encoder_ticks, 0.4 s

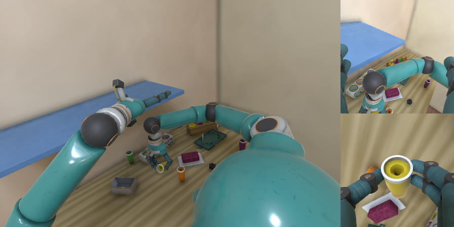R joints 87 49 -60 102 82 -98 52, 478 -119 132, -1 -4 -100, 95 30 -2, 32, tips 0 -25 145, 12 24 147, -12 24 147. L joints 89 51 -18 134 -113 61 -42, 394 -38 535, 43 -89 -11, -88 -45 14, 126, tips 0 75 145, 12 -74 147, -12 -74 147. Torso joints 441. Base. Camera -47 300 745, 63 -63 -45, -74 -66 -12
3038,2603,1369,3206,2977,928,2637,32,0,-25,145,12,24,147,-12,24,147,3055,2624,1843,3574,767,2739,1573,126,0,75,145,12,-74,147,-12,-74,147,441,0,0,2048

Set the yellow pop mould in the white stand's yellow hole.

2946,2717,1454,3233,3036,1004,2694,17,0,-10,140,12,12,143,-12,12,143,3056,2624,1843,3574,767,2740,1573,126,0,75,145,12,-74,147,-12,-74,147,441,0,0,2048
